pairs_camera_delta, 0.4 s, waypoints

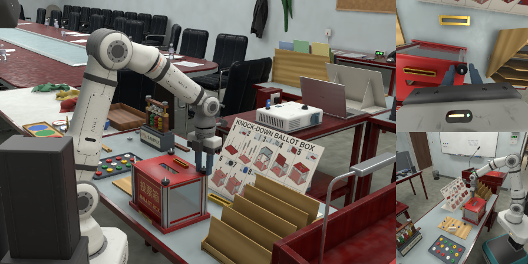R 19 124 1410, -2 94 33, 76 23 -60, 33. Base. Camera 755, 2 -95 -32

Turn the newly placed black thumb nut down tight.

position x=+0 y=-1 z=+0 rotation rx=+0.9 ry=-48.8 rz=-16.9 | base forward=+0 left=+0 turn_left=+0.0
